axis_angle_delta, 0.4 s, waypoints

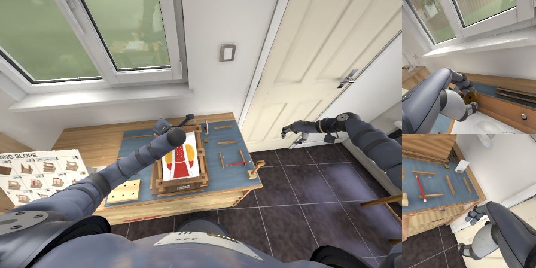R 582 -416 987, 0 0 -100, 59 81 0, 49, tips 15 15 124, 23 79 126, 6 79 125, -10 40 67, -21 39 60. L 549 227 1023, 41 11 -91, -47 -82 -31, 19, tips 15 -29 124, 24 -63 125, 6 -64 124, -10 -40 63, -21 -39 57. Base. Head 6 52. Camera 125 7 1558, 61 6 -79, 11 -99 0

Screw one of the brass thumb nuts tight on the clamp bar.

right position: 0.0 0.0 0.0; gripper: 4.9; thumb: 0.0 0.0 0.0; index: 0.0 0.0 0.0; middle: 0.0 0.0 0.0; little: 0.0 0.0 0.0
left position: 0.1 0.1 0.0; rotation: 0.41 0.11 -0.90 34.1; gripper: 0.4; thumb: 0.2 -1.8 -0.6; index: -0.2 0.9 -0.3; middle: 0.0 0.9 -0.3; ring: 0.0 0.0 -0.4; little: 0.1 -0.1 -0.3
base: 0.0 0.0 0.0
